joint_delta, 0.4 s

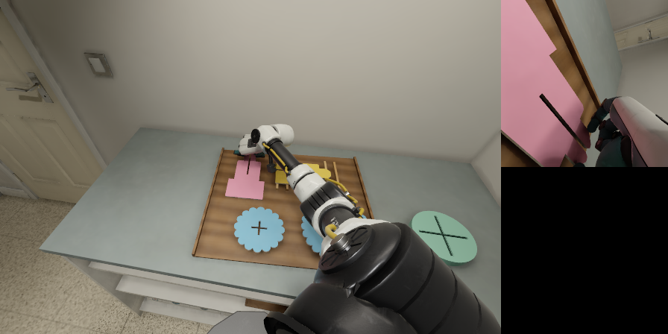R joints 24 39 63 56 -49 -74, 548 -559 32, 32 -40 -86, 78 63 -1, 26, tips 16 19 107, 17 75 108, 6 44 70, -10 41 62, -22 40 56. Torso joints 433. Base. Head -45 45. Camera 50 -63 678, 50 -50 -71, -71 -71 0

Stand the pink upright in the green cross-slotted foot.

R487541591493447579485t500509498i501493498m500500499r499501499l501501499 B500500500 E501500
